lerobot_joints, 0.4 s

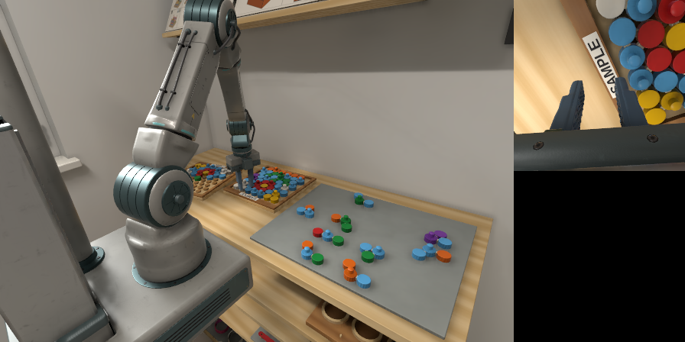R joints -12 35 17 117 -18 30 -30, 460 196 77, 0 1 -100, 95 -32 0, 32. Torso joints 540. Base. Camera -123 -471 524, 63 66 -41, 69 -72 -9
{"j1.pos": -12.2, "j2.pos": 34.5, "j3.pos": 16.5, "j4.pos": 117.4, "j5.pos": -17.6, "j6.pos": 30.2, "j7.pos": -30.0, "grip.pos": 29, "t1.pos": 540.4, "forward.pos": 0.0, "left.pos": 0.0, "turn_left.pos": 0.0}

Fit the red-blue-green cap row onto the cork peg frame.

{"j1.pos": 3.1, "j2.pos": 30.7, "j3.pos": 16.5, "j4.pos": 125.6, "j5.pos": -18.8, "j6.pos": 25.9, "j7.pos": -42.2, "grip.pos": 29, "t1.pos": 540.4, "forward.pos": 0.0, "left.pos": 0.0, "turn_left.pos": 0.0}
